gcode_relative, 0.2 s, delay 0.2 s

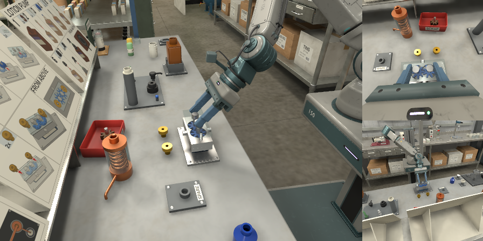R 579 20 901, 69 3 -73, 4 -100 0, 55. Base. Camera 681 594 1296, -8 -81 -57, -99 13 -4

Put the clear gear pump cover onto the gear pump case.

G91 G1 X-0.5 Y0.5 Z-3.9 A0.0 B0.0 C0.0 S45.0
